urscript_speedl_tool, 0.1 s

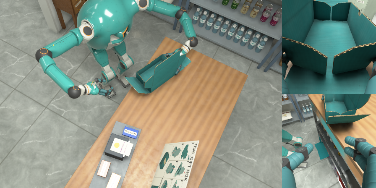R -151 1425 763, 69 54 48, 59 -4 -81, 60, tips 0 -39 146, 12 38 146, -12 38 147. L 251 1539 990, -71 36 -61, -65 1 76, 126, tips 0 87 138, 12 -82 140, -12 -82 142. Base. Camera 1572, 4 89 45, 100 -4 0

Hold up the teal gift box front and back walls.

speedl(in_tool([0.000, 0.000, 0.000, 0.00, 0.00, 0.00]), a=5) # right
rq_move(133) # right
set_thumb([0.000, 0.000, 0.000]) # right
set_index([0.000, 0.000, 0.000]) # right
set_middle([0.000, 0.000, 0.000]) # right
speedl(in_tool([0.000, 0.000, 0.000, 0.00, 0.00, 0.00]), a=5) # left
rq_move(0) # left
set_thumb([0.000, 0.000, 0.000]) # left
set_index([0.000, 0.000, 0.000]) # left
set_middle([0.000, 0.000, 0.000]) # left
set_base([0.000, 0.000, 0.00])
